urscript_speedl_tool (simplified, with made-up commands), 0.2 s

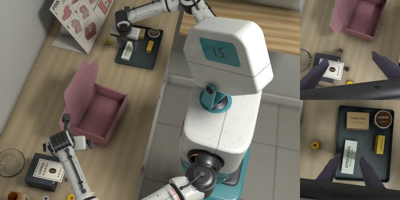R -71 1525 1255, 6 97 23, 96 1 -29, 57. L -259 1380 652, -4 93 37, 99 0 12, 128. Base. Camera 2399, 2 85 53, 100 -2 0

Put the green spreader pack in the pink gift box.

right: speedl(in_tool([-0.018, 0.000, 0.105, -0.02, 0.00, 0.00]), a=5)
right: rq_move(149)
left: speedl(in_tool([-0.002, 0.000, -0.002, 0.00, 0.00, 0.00]), a=5)
left: rq_move(0)
set_base([0.000, 0.000, 0.00])
